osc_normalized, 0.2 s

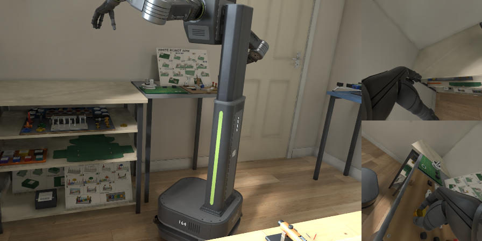R 137 -493 846, 1 0 -100, 82 57 1, 6, tips 13 26 104, 13 52 106, 6 37 54, -8 34 48, -18 34 44. L 379 401 1196, 0 0 -100, -100 0 0, 81, tips 13 10 103, 18 -89 104, 3 -90 105, -11 -90 102, -24 -88 86. Base. Camera -635 1472 1205, 46 -84 -29, -86 -50 6

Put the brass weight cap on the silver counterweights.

[0.161, 0.113, 0.181, -0.003, 0.000, -0.016, 1.00, 0.000, 0.000, 0.000, 0.000, 0.000, 0.000, 0.000, 0.000, 0.000, 0.000, 0.005, -0.007, 0.000, 0.000, 0.000, 0.000, 0.000, 0.000, 0.000, 0.000, 0.000, -1.00, 0.000, 0.000, 0.000, 0.000, 0.000, 0.000, 0.000, 0.000, 0.000, 0.000, 0.000, 0.000, 0.000, 0.000, 0.000, 0.000, 0.000, 0.000]
